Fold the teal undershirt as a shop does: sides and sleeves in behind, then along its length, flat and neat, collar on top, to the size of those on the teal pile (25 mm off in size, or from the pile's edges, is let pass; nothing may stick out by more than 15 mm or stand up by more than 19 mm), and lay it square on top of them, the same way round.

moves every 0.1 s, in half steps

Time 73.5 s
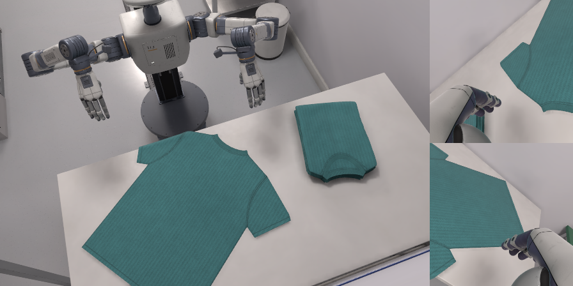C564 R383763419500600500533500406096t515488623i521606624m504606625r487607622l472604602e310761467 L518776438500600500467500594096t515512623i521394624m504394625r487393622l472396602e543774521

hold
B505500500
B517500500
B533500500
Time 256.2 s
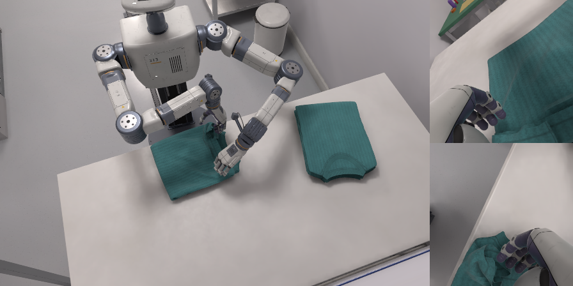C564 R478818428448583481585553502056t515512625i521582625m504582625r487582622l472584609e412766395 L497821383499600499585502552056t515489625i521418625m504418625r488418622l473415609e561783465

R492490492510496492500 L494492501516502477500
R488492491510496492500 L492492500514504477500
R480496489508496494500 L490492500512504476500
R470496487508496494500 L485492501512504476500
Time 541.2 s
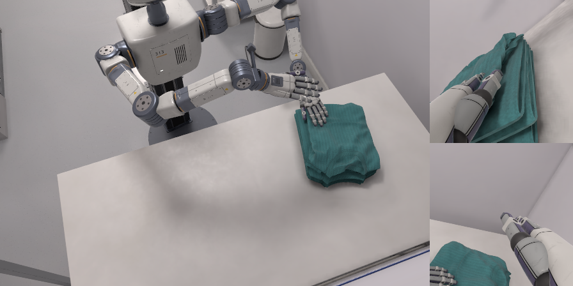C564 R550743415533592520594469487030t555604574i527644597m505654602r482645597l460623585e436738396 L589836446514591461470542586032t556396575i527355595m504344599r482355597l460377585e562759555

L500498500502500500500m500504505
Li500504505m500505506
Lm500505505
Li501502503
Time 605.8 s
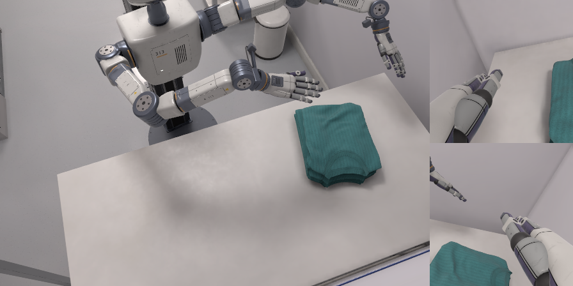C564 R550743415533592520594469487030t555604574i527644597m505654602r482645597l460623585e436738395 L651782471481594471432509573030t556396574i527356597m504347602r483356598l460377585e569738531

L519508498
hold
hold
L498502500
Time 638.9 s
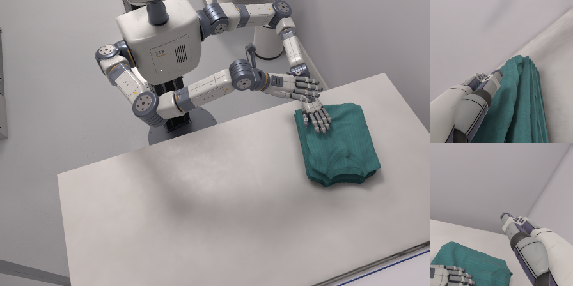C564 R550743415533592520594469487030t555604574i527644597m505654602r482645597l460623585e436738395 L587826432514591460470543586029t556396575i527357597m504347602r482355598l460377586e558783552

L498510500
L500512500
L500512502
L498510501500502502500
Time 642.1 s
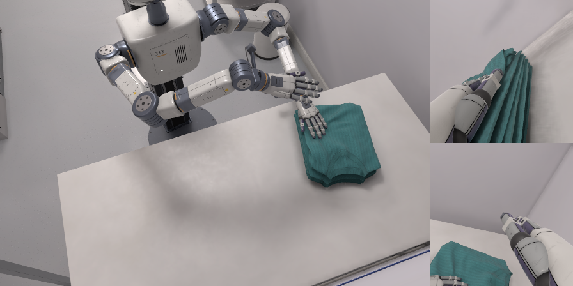C564 R550743415533592520594469487030t555604574i527644597m505654602r482645597l460623585e436738395 L586837430518586452473551582029t557396574i528357598m505349604r483358600l460378586e552796552

Li500498495r500503504
Li500500498m501506506r500503503l500499499
Li499502501r499503503l500499499
Lm500506506r499502503
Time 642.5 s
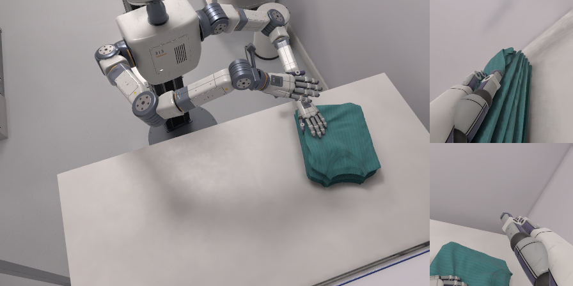C564 R550743415533592520594469487030t555604574i527644597m505654602r482645597l460623585e436738395 L586837431518586453472550582029t555396575i528357594m505348604r483357599l460377585e552795552

Li499501502r499502502
L500512500m500505505
L500502500i499501503
L500492502i499503504r500504503
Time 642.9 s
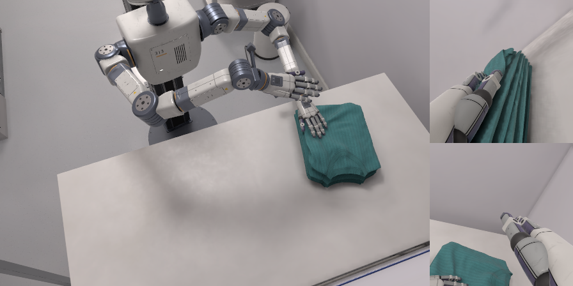C564 R550743415533592520594469487030t555604574i527644597m505654602r482645597l460623585e436738395 L586836431517587453472550582028t555396575i527357596m505349604r482358601l460377585e552795552

L500480502m500504504r500504503
L500468500i499501502m500502502r500498496
L498460500i500498499r499495493
L500458500m500497497r499493491
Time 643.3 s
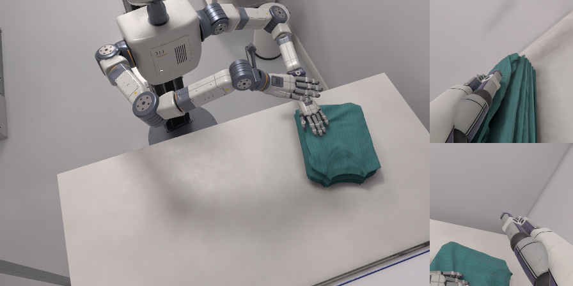C564 R550743415533592520594469487030t555604574i527644597m505654602r482645597l460623585e436738395 L586830431516588455472548583026t555396575i526358598m505352607r483360604l460377585e554790553

L500464500m500495495r500495493
L500474500
L498486500
hold
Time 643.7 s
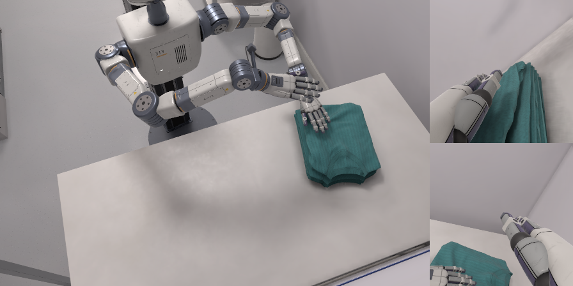C564 R550743415533592520594469487030t555604574i527644597m505654602r482645597l460623585e436738395 L586825431516588455472548583029t555396575i526357597m505347603r483358601l460377585e556787553

hold
L508498494
L517496488
L525494479501500502500
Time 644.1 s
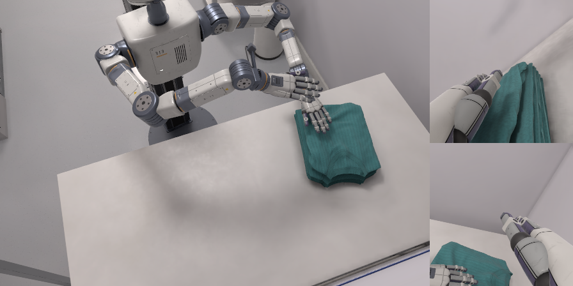C564 R550743415533592520594469487030t555604574i527644597m505654602r482645597l460623585e436738395 L587824430516588455472548583029t555396575i526357597m505347602r483358601l460377585e557786552

L531492472503498503500
L539490466504498501500r500501501
L542494463504498501500r500497496
L544494461503498503500
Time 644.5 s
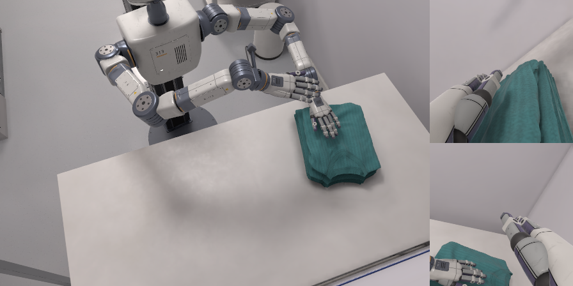C564 R550743415533592520594469487030t555604574i527644597m505654602r482645597l460623585e436738395 L595822423515590458470545584029t555396575i526357597m505347602r483360603l460377585e561785543

L542498461503498503500
L541500458
L539504458502498500500
L539508458
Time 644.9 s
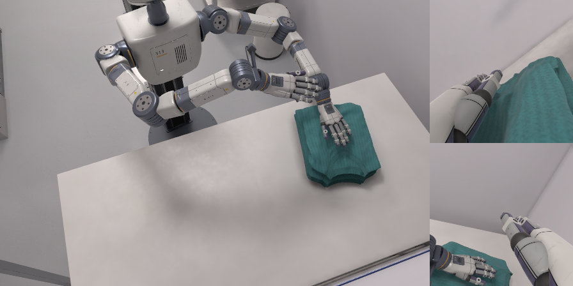C564 R550743415533592520594469487030t555604574i527644597m505654602r482645597l460623585e436738395 L604822414514591460468542585029t555396575i526357597m505347602r483358601l460377585e563789531

L539510458
L534512461499498498500
L528514468
L522512476
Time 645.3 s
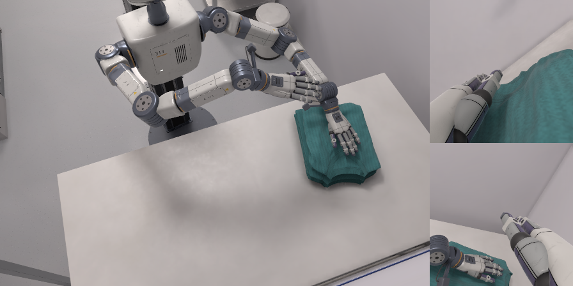C564 R550743415533592520594469487030t555604574i527644597m505654602r482645597l460623585e436738395 L611825406514591460468542585029t555396575i526357597m505347602r483358601l460377585e562793519

L516508483
L508504492500498500500
L501502496
L500500500
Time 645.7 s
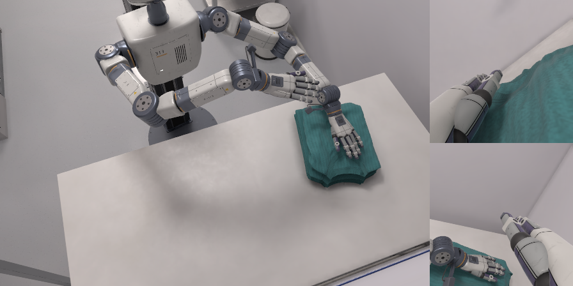C564 R550743415533592520594469487030t555604574i527644597m505654602r482645597l460623585e436738395 L614826403515591461467542584029t555396575i526357597m505347602r483358601l460377585e562794516

hold
hold
L500506500
L500510500
L500512500
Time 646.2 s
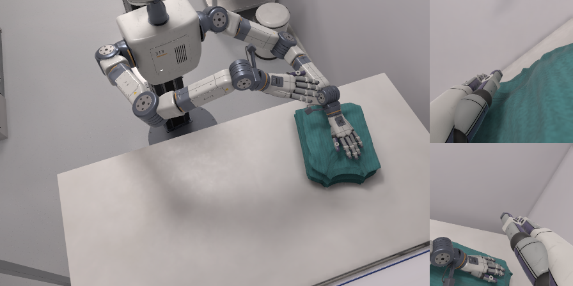C564 R550743415533592520594469487030t555604574i527644597m505654602r482645597l460623585e436738395 L614827403515591460467542584029t555396575i526357597m505347602r483358601l460377585e562794516

L498512500500500502500
L498512500
L498512500
L498512500
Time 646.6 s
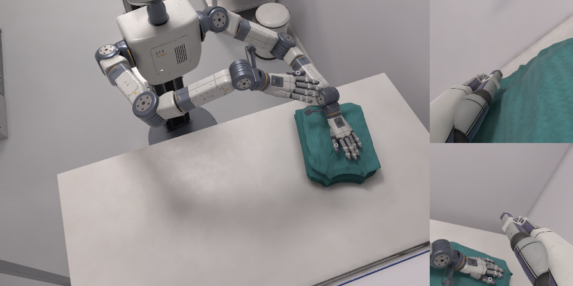C564 R550743415533592520594469487030t555604574i527644597m505654602r482645597l460623585e436738395 L614830403514591460467542584029t555396575i526357597m505347602r483358601l460377585e561795515

L498512500
L500510500
L500510500
L500510498
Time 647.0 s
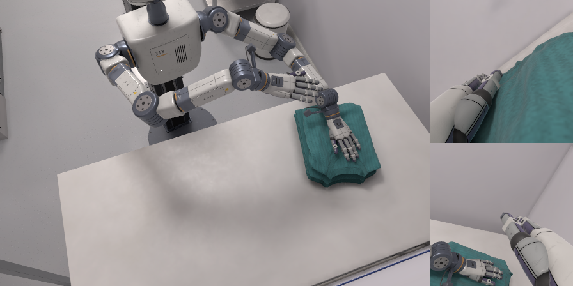C564 R550743415533592520594469487030t555604574i527644597m505654602r482645597l460623585e436738395 L613832403514591460467542584029t555396575i526357597m505347602r483358601l460377585e561796515

L500512498
L500512498r500501500
L500512500r499497495
L500512500r499496494
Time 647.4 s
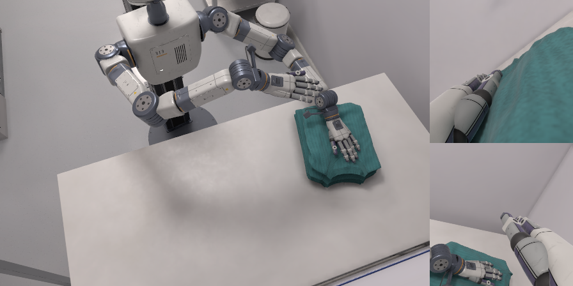C564 R550743415533592520594469487030t555604574i527644597m505654602r482645597l460623585e436738395 L613834403515590460467543584029t555396575i526357597m505347602r483358602l460377585e560797515

L500514500r499495493
L500516498r500499497
L500518498r499499497
L500520500r499499496
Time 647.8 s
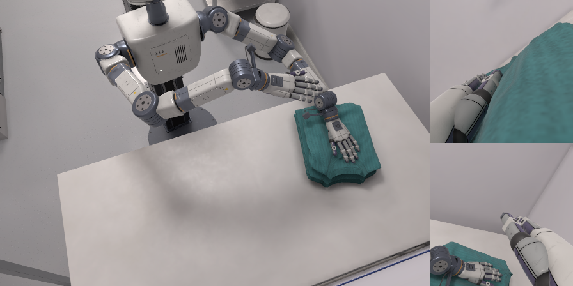C564 R550743415533592520594469487030t555604574i527644597m505654602r482645597l460623585e436738395 L614835403515590459467543584030t555396575i526357597m505346602r483355598l460377584e560798514

L500522500503500503500
L500524500r499499495l500501502
L500526500m499501501l500502503
L500528500m499502502r499498496l500503505
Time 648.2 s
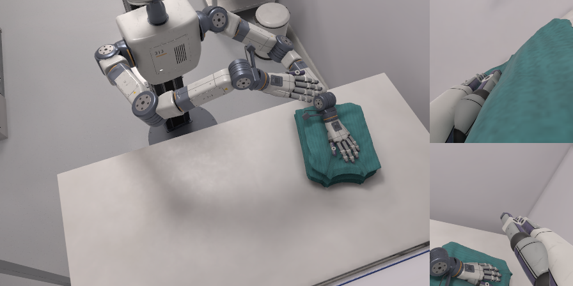C564 R550743415533592520594469487030t555604574i527644597m505654602r482645597l460623585e436738395 L614837403516589458467545583031t555396574i526356596m505345600r482353591l460375582e559799514

L500532500r500501502
L500536500t501500500i501501501m499503503r500502504
L500540500m498503504r500503506
L500544500m498503504r500503505
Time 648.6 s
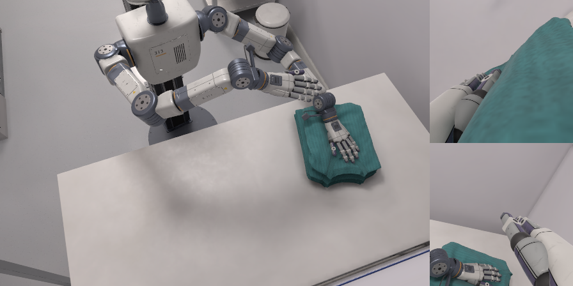C564 R549743416533592520594469487030t555604574i527644597m505654602r482645597l460623585e436738395 L614837403516589457467546583030t556396574i527356596m505345600r482353592l460375583e559799514

L505506497502500500500m498504504r500502504
Lt500501501i501502502m498504504r500503505
Lm499503503r500503505l501503503
L500510500503500505500t499500501i499500500
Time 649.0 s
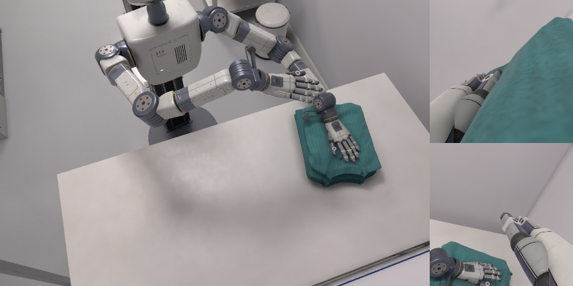C564 R550743415533592520594469487030t555604574i527644597m505654602r482645597l460623585e436738395 L614836402518588456468547582029t556396574i528357597m504348603r482354597l460377585e559799514

Lm500501502r500503503l500502501
Ll500502500
Lm500500501r500501501l500501500
Lt500500501l499500498
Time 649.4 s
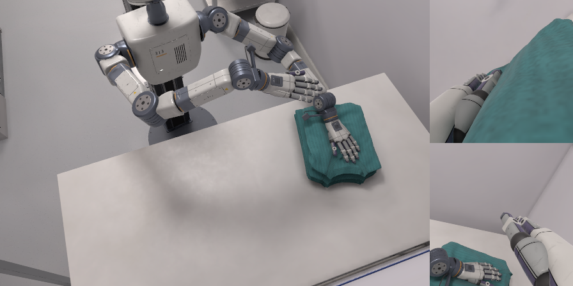C564 R550743415533592520594469487030t555604574i527644597m505654602r482645597l460623585e436738395 L614836402518588456468547582030t556396575i527357597m504347603r482355598l460377585e559799514

Lm500501500r500501501l500502500
L500510500t501501500m501499498
L500502500l500504503
L500490500t499500500m501500499
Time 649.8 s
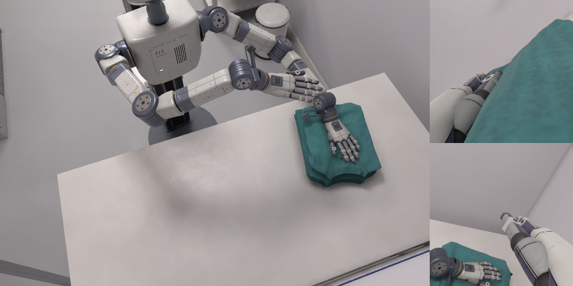C564 R550743415533592520594469487030t555604574i527644597m505654602r482645597l460623585e436738395 L614836402517589457467547582030t556397575i526357597m504347603r482355597l460378583e559799514

L500476500m500499498l500502503
L500464500t499499500m500498496r500501501l500501503
L500458500m500497496r500500499
L500458500r500499499
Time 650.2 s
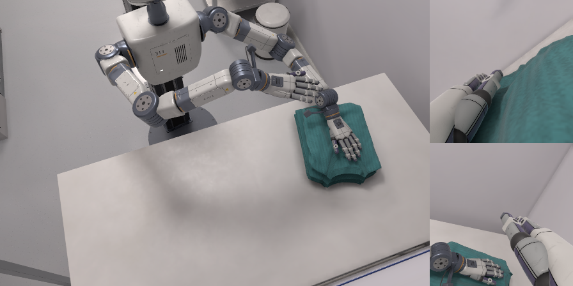C564 R550743415533592520594469487030t555604574i527644597m505654602r482645597l460623585e436738395 L614829402516589458467545583029t556396575i526357597m504349605r482356599l460380587e561796515

L502464500l500499500
L500472500t501500500l500498499
L500484500l500498498
Lt501500500
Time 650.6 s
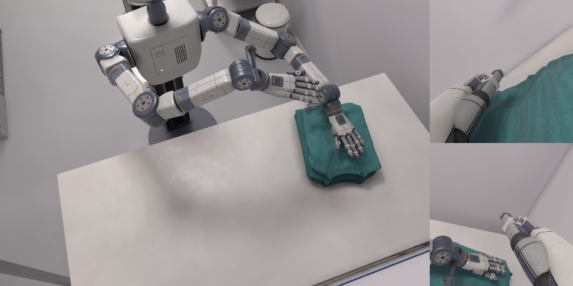C564 R550743415533592520594469487030t555604574i527644597m505654602r482645597l460623585e436738395 L614823402516589458467545583029t557397575i526357597m504349605r482355598l460378586e562794516

hold
Lt499499500
L500498502t497499500
L499490506502500500500t498499500
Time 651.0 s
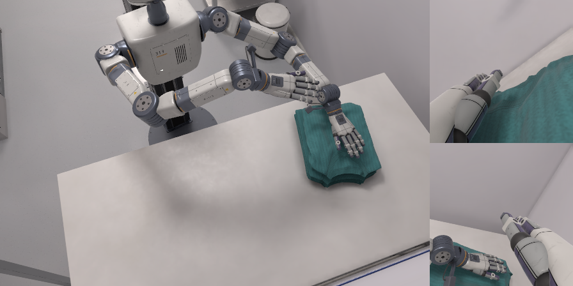C564 R550743415533592520594469487030t555604574i527644597m505654602r482645597l460623585e436738395 L614823403516589458467545583028t555396575i526357597m504349605r482355598l460377585e562794516

L499478512503500503500
L499464520505500505500t501500500
L497454528506500508500t501500500
L498446534508500508500t501500500
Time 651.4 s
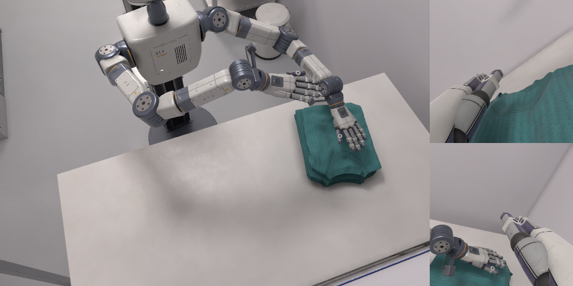C564 R550743415533592520594469487030t555604574i527644597m505654602r482645597l460623585e436738395 L614816407513591461465541584028t556396575i526357597m504349605r482355598l460377585e564790519

L499442541508500508500t501500500
L499444547506500508500t502501500
L500446551506498510500t501500500
L500450553504498509500t499499500
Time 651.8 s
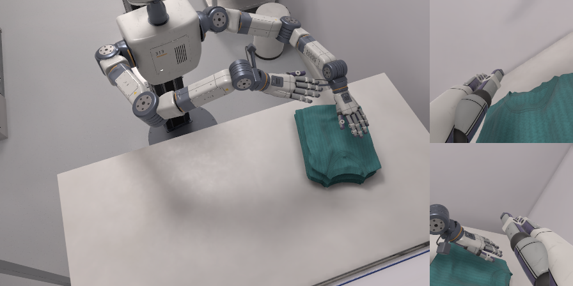C564 R550743415533592520594469487030t555604574i527644597m505654602r482645597l460623585e436738395 L613803418507594466462534586029t558397574i526357597m504349605r482355598l460377585e566783527

L499450555504500507500
L500454560504500507500
L502454560504500509500
L502458560504500509500
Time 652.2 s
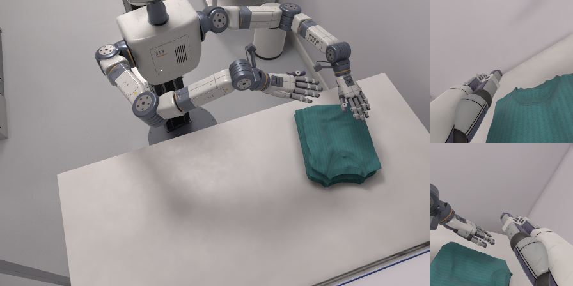C564 R550743415533592520594469487030t555604574i527644597m505654602r482645597l460623585e436738395 L613793431502595469460529587028t556396574i526357597m504349605r482355598l460377585e567773537

L504458563504498507500
L503458564504498507500
L503458564504500509500
L504460563504500509500
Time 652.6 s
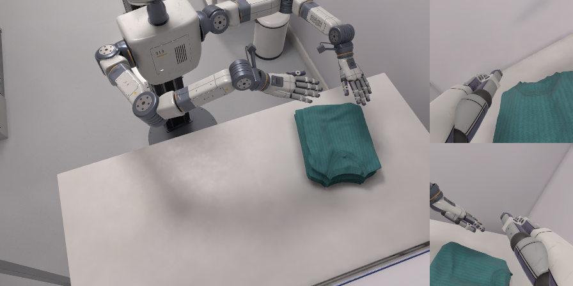C564 R550743415533592520594469487030t555604574i527644597m505654602r482645597l460623585e436738395 L613784445497596471458524587028t556396574i526357597m504349605r482355598l460377585e565759548

L506462561504498509500e477394544
L506462563504498509500e475412535
L507462565502498509500
L509464566504496509500
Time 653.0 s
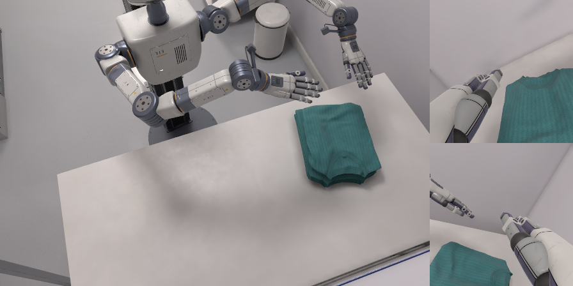C564 R550743415533592520594469487030t555604574i527644597m505654602r482645597l460623585e436738395 L614777457492596473455520587028t556396574i526357597m504349605r482355598l460377585e560740557

L510466564504496509500
L509470558504498507500
L508476551503500507500
L505482538503500507500
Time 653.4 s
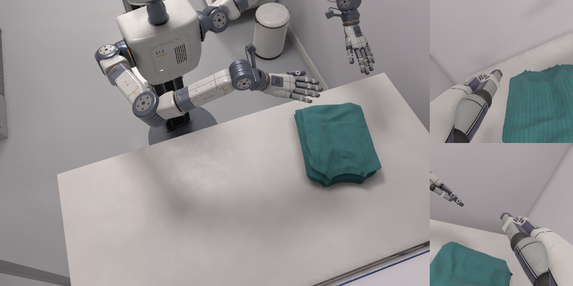C564 R550743415533592520594469487030t555604574i527644597m505654602r482645597l460623585e436738395 L616770471486596475452516587028t556396574i526357597m504349605r482355598l460377585e555734561

L504488526
L503494513
hold
hold
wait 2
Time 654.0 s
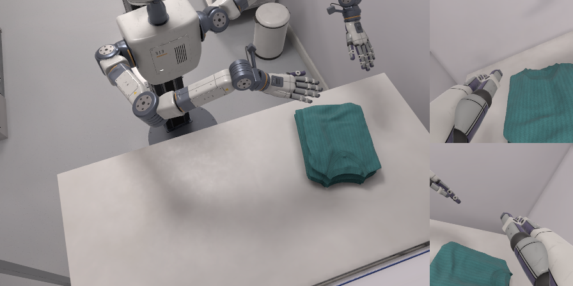C564 R550743415533592520594469487030t555604574i527644597m505654602r482645597l460623585e436738395 L616768473485596476452514587028t556396574i526357597m504349605r482355598l460377585e555733562

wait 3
Rt503498501i499498502m500499501
Rt519481512i498490511m500493507r500498502
Rt521452530i497482517m499481515r502489510l502497504
Rt500424545i495469523m499467520r503481516l505495507
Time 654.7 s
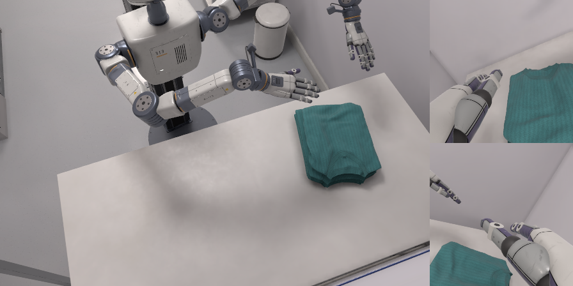C564 R550743415533592520594469487046t576574595i524630610m504640613r484638604l461621587e436738395 L616768473485596476452514587028t556396574i526357597m504349605r482355598l460377585e555733562

Rt456411539i496476516m500466516r504474518l509489512
Rt442430521i498483509m500476509r503475514l509487511
Rt459459505i499491504m500485503r502481508
Rt484481497l503494504
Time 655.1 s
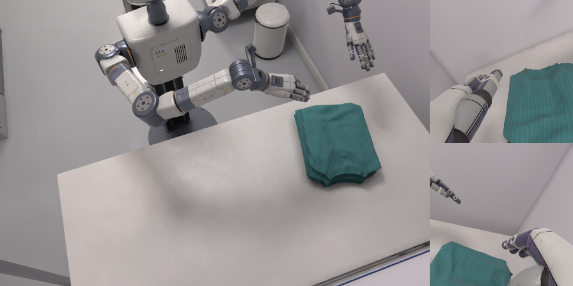C564 R550743415533592520594469487096t522493625i521606624m504608626r487609621l471605602e436738395 L616768473485596476452514587028t556396574i526357597m504349605r482355598l460377585e555733562

Rt491492497
Rt494497499
hold
hold
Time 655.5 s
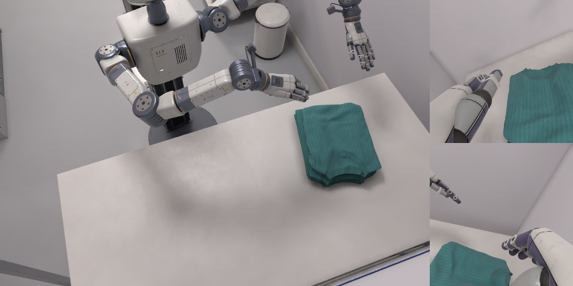C564 R550743415533592520594469487096t516488623i521606624m504606626r487607622l472602604e436738395 L616768473485596476452514587028t556396574i526357597m504349605r482355598l460377585e555733562

hold
hold
hold
hold
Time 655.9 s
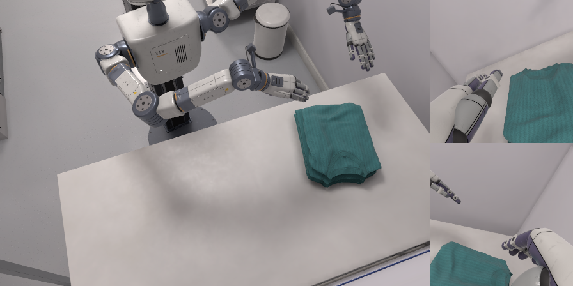C564 R550743415533592520594469487096t516488623i521606624m504606626r487607622l473602604e436738395 L616768473485596476452514587028t556396574i526357597m504349605r482355598l460377585e555733562

hold
hold
hold
hold
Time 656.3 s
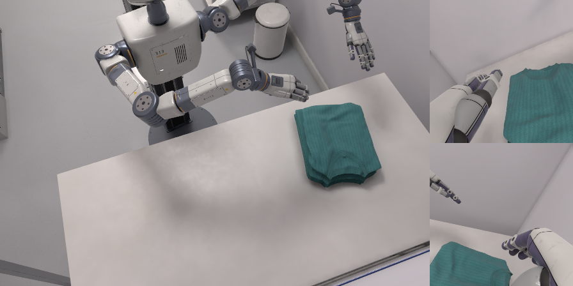C564 R550743415533592520594469487096t516488623i521606624m504606626r487607622l473602604e436738395 L616768473485596476452514587028t556396574i526357597m504349605r482355598l460377585e555733562

done
